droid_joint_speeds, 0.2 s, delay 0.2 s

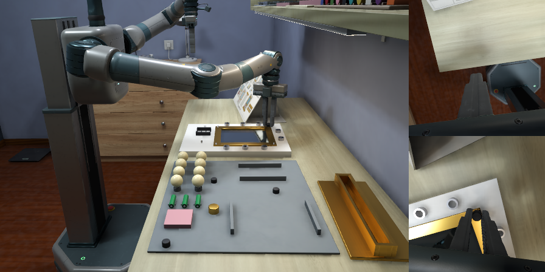R joints 79 10 -74 61 74 -97 165, 741 -51 46, 0 0 -100, 90 -44 0, 18. L joints 120 67 -86 128 -61 106 -114, 403 340 301, 0 0 -100, 0 -100 0, 0. Torso joints 636. Base. Camera 557 -1406 512, -6 93 -36, 100 5 -3

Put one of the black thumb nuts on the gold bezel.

[0.09, 0.00, -0.16, -0.02, 0.14, 0.07, -2.05, 0.74, 0.01, 0.00, 0.00, -0.01, 0.01, 0.01, 0.00, 1.00, -0.006, 0.000, 0.000, 0.00]
